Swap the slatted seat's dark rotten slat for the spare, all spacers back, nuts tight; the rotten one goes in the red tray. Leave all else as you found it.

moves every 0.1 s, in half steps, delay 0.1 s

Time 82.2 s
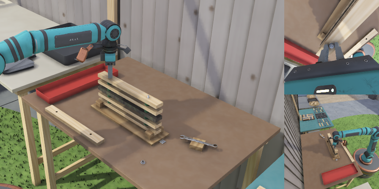C531 R466715648500600500509500400021

R498498498498620500500
R496498499498634500500
R496496499500638500500
R498496498500638498500
R498496498500638498500
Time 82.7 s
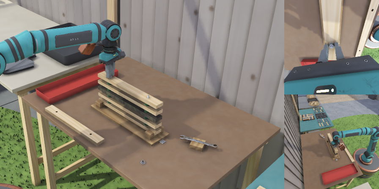C531 R466715648500600500431499428021

R498498500500638498500
R496498501500638500500
R496498501502636500500
R498496498500636498500
R498496498500636498500
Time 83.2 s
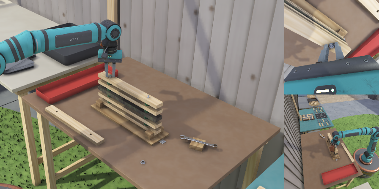C531 R466715648499600500400499508021

R498496498500638498500
R496498501500638498500
R496498501500638498500
R496498501500638500500
R498498498500638500500
